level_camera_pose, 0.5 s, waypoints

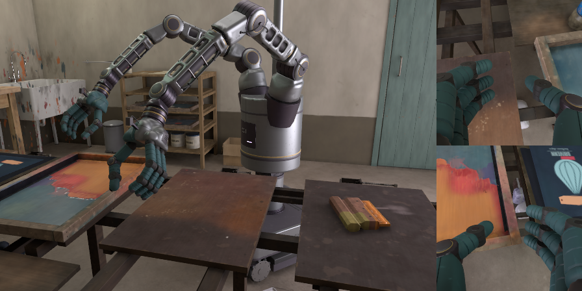R -699 405 1648, -33 71 -62, -91 -8 40, 68, tips 0 -49 232, 37 46 234, 0 46 234, -37 46 234. L -293 426 1017, -27 74 -62, -92 1 40, 67, tips 0 49 232, 37 -47 235, 0 -47 234, -37 -46 234. Camera 548, 0 28 96, 100 1 0
R325601662467571438409492540068t500500500i500500500m500500500r500500500 L427607504473574438408501540067t500500500i500500500m500500500r500500500

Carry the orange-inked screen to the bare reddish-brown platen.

R314610644464571439411492544068i500501500m500501500r500501500 L392610510467571437410498544068t500501500
